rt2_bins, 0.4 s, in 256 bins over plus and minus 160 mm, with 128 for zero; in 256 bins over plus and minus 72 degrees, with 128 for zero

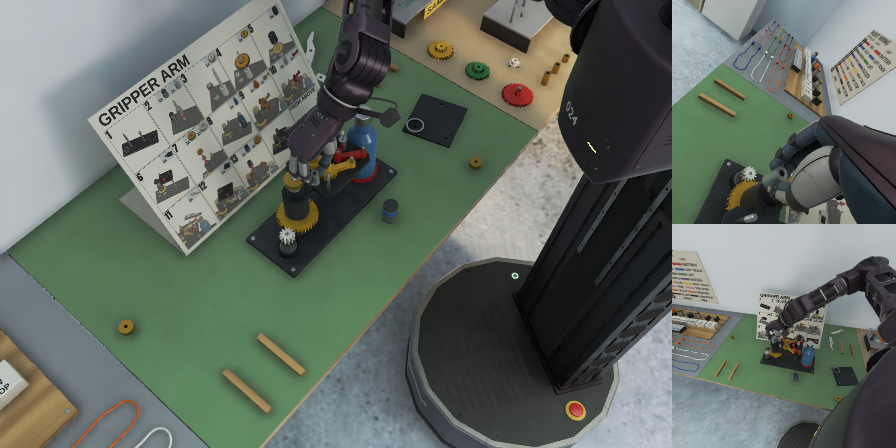R 468 -129 205, 1 2 -100, 93 37 1, 6, tips 12 29 104, 20 48 105, 6 48 104, -9 35 47, -18 35 42. Base. Camera 581 464 1022, -13 -51 -85, -97 24 0

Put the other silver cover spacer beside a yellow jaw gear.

0 110 116 130 129 128 134 255 129 126 129 128 129 128 128 129 129 128 129 128 128 128 128 128 128 128
